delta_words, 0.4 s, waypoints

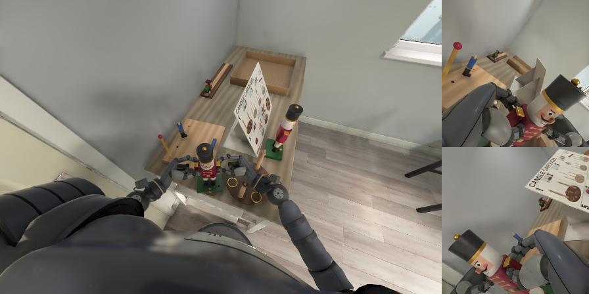R -1 504 256, -100 8 3, 3 -3 100, 14, tips 14 33 124, 23 61 126, 7 62 125, -10 43 56, -22 42 51. L -90 507 250, 95 26 19, 19 0 -98, 25, tips 14 -28 124, 23 -68 125, 6 -67 124, -10 -41 62, -21 -40 57. Base. Head 17 56. Camera 696, 0 83 56, 100 0 0

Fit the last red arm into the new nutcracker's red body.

R left 6 up 2 ccw 2 tipright 5 close 13t505528489i498484494m499487494r500500500l500500500 L right 5 down 1 tipaway 0 close 14t501495499i500503499m500501500r500500500l499500501 B500500500
